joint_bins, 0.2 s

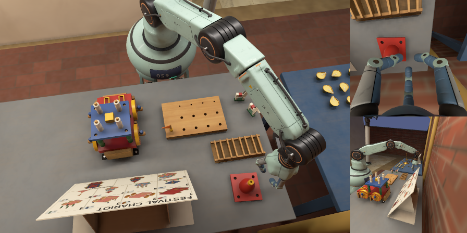R joints -25 55 45 -4 72 -29, 602 282 118, 0 0 -100, 58 82 0, 29, tips 0 -23 146, 19 11 146, -20 12 146. Torso joints 261. Base. Camera 777 -63 968, -45 6 -89, 15 99 -1

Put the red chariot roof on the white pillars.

134 127 130 129 128 119 53 128 128 128 128 128 128 128 128 128 128 128 128 128
